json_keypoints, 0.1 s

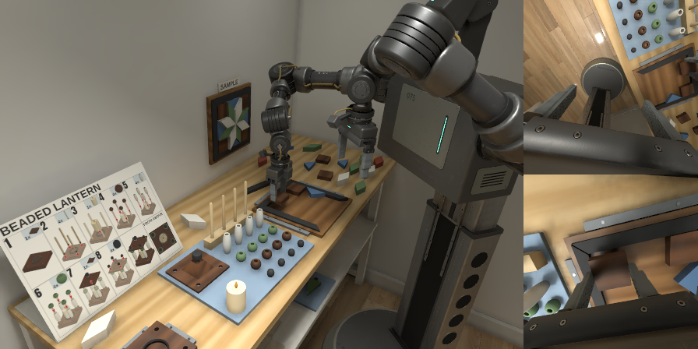R 397 -339 64, -1 0 -100, -77 -64 1, 58. L 317 -18 333, 0 0 -100, 0 -100 0, 110. Base. Camera 838 773 779, -28 -84 -47, -95 31 3
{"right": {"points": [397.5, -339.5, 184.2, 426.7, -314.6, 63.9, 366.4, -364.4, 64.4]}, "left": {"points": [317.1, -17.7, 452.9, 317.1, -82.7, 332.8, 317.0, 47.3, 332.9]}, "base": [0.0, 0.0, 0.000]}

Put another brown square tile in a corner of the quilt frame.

{"right": {"points": [399.7, -336.0, 178.0, 425.4, -313.9, 57.9, 372.7, -357.6, 58.1]}, "left": {"points": [316.5, -19.0, 453.3, 316.5, -84.0, 333.2, 316.4, 46.0, 333.3]}}
